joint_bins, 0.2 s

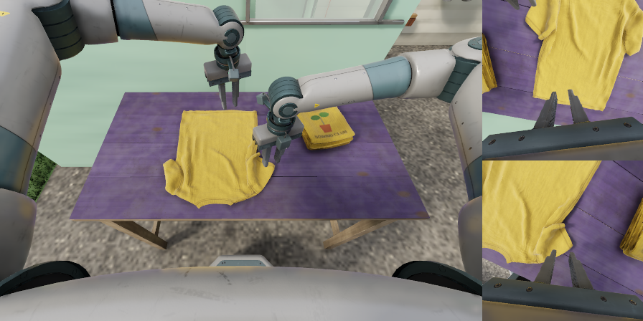R joints 86 30 -104 120 -102 78 71, 480 -99 81, 0 0 -100, 36 -93 0, 32. L joints 97 16 -108 86 91 -73 -89, 673 40 148, 10 2 -99, -36 93 -2, 28. Torso joints 741. Base. Head 0 58. Camera 126 -1 651, 53 0 -85, 0 -100 0

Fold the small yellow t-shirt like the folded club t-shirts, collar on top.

123 126 126 125 123 127 145 63 120 112 129 99 128 129 100 56 128 128 128 128 128 128
